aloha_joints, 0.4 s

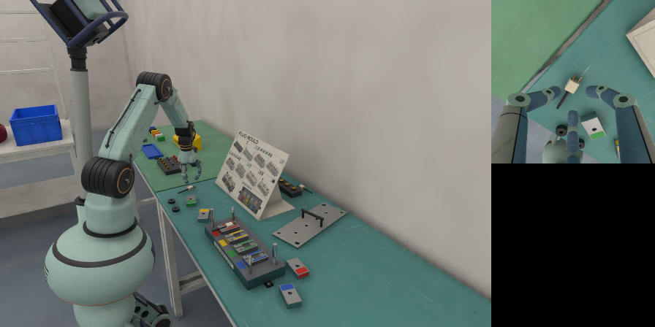R joints -46 41 93 -9 41 127, 362 394 66, 0 -1 -100, 27 -96 1, 45, tips 0 -30 146, 26 16 147, -27 15 147. Torso joints 280. Base. Camera -96 -1035 765, 44 81 -39, 88 -48 -2
[-0.802, 0.723, 1.616, -0.155, 0.721, 2.211, 0.32, 0.000, -0.030, 0.146, 0.026, 0.016, 0.147, -0.027, 0.015, 0.147, 0.280, 0.000, 0.000, 0.000]

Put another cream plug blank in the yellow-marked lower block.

[-0.798, 0.733, 1.625, -0.155, 0.695, 2.210, 0.31, 0.000, -0.030, 0.146, 0.026, 0.016, 0.147, -0.027, 0.015, 0.147, 0.280, 0.000, 0.000, 0.000]
